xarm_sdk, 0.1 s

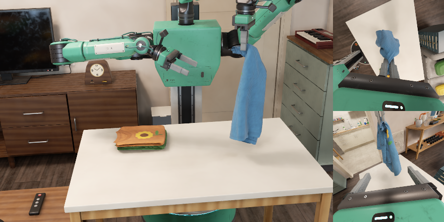R 496 -5 1125, 31 87 -38, 94 -33 0, 110. L 566 191 1221, 0 0 -100, 90 -43 0, 7. Base. Camera 2009 -78 1586, -92 -2 -39, 0 100 -3
right.set_servo_cartesian([496.1, -5.1, 1124.9, -179.4, -67.9, 70.1])
right.set_gripper_position(850)
left.set_servo_cartesian([566.3, 191.3, 1220.8, -179.9, 0.3, 64.6])
left.set_gripper_position(53)
base.move(0.0, 0.0, 0.0)

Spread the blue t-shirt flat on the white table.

right.set_servo_cartesian([495.9, -5.2, 1124.9, -179.4, -67.9, 70.1])
left.set_servo_cartesian([565.6, 190.7, 1221.2, -180.1, 0.0, 70.9])
left.set_gripper_position(60)
base.move(-0.1, 0.1, 0.0)
